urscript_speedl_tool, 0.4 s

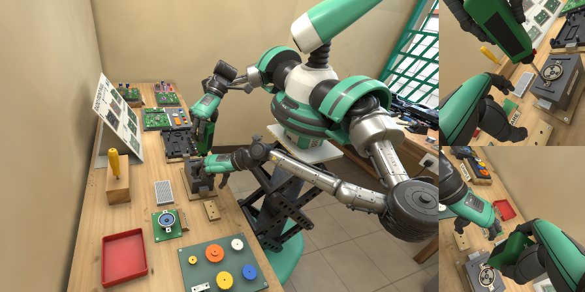R -4 385 629, 1 100 -3, -58 -2 -81, 36, tips 15 20 124, 24 70 125, 6 70 125, -10 43 56, -22 42 51. L 25 499 541, -19 98 6, 94 20 -26, 73, tips 15 -3 124, 24 -91 125, 7 -91 125, -10 -41 66, -21 -40 59. Base. Camera 630, 7 55 83, 99 -12 0

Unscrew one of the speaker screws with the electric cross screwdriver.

speedl(in_tool([0.000, -0.001, 0.019, 0.00, 0.00, 0.00]), a=5) # right
rq_move(200) # right
set_thumb([0.000, 0.000, 0.000]) # right
set_index([0.000, 0.000, 0.000]) # right
set_middle([0.000, 0.000, 0.000]) # right
set_ring([0.000, 0.000, 0.000]) # right
set_little([0.000, 0.000, 0.000]) # right
speedl(in_tool([0.000, 0.000, 0.000, 0.00, 0.00, 0.00]), a=5) # left
rq_move(61) # left
set_thumb([0.000, 0.000, 0.000]) # left
set_index([0.000, 0.000, 0.000]) # left
set_middle([0.000, 0.000, 0.000]) # left
set_ring([0.000, 0.000, 0.000]) # left
set_little([0.000, 0.000, 0.000]) # left
set_base([0.000, 0.000, 0.000])
